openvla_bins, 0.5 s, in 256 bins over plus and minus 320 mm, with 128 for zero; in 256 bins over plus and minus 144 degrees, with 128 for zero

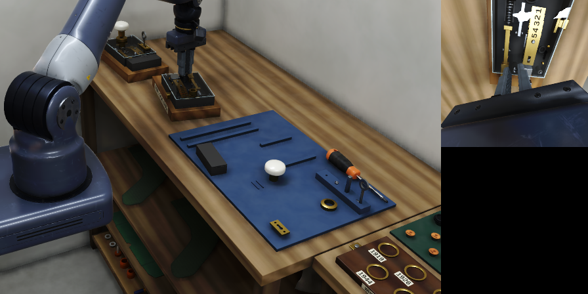R -102 -223 1625, -7 85 53, -73 32 -60, 15. Base. Camera 755, 7 -84 -53

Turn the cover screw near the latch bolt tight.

128 128 128 132 80 98 36 128 128 128
